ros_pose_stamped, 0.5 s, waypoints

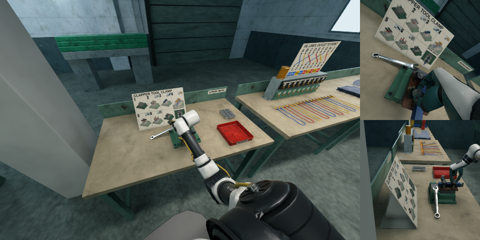R 525 -365 993, 1 2 -100, 92 -39 0, 6, tips 15 31 124, 16 60 126, 7 44 66, -10 40 58, -21 40 53. Base. Camera 63 -51 1568, 65 -41 -65, -53 -85 0
pose: {position: {x: 0.5252, y: -0.3647, z: 0.9933}, orientation: {x: -0.834, y: -0.552, z: -0.009, w: 0.006}}
gripper: {position: 0.0058}
thumb: {thumb_x: 0.0152, thumb_y: 0.0312, thumb_z: 0.1239}
index: {index_x: 0.0160, index_y: 0.0599, index_z: 0.1256}
middle: {middle_x: 0.0067, middle_y: 0.0440, middle_z: 0.0657}
ring: {ring_x: -0.0095, ring_y: 0.0403, ring_z: 0.0581}
little: {little_x: -0.0212, little_y: 0.0398, little_z: 0.0528}
base: {forward: 0.0000, left: 0.0000, turn_left: 0.000}

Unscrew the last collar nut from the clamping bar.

pose: {position: {x: 0.5243, y: -0.3634, z: 0.9942}, orientation: {x: -0.395, y: -0.913, z: 0.044, w: -0.090}}
gripper: {position: 0.0000}
thumb: {thumb_x: 0.0170, thumb_y: 0.0451, thumb_z: 0.1191}
index: {index_x: 0.0185, index_y: 0.0434, index_z: 0.1197}
middle: {middle_x: 0.0067, middle_y: 0.0451, middle_z: 0.0627}
ring: {ring_x: -0.0105, ring_y: 0.0418, ring_z: 0.0566}
little: {little_x: -0.0211, little_y: 0.0404, little_z: 0.0519}
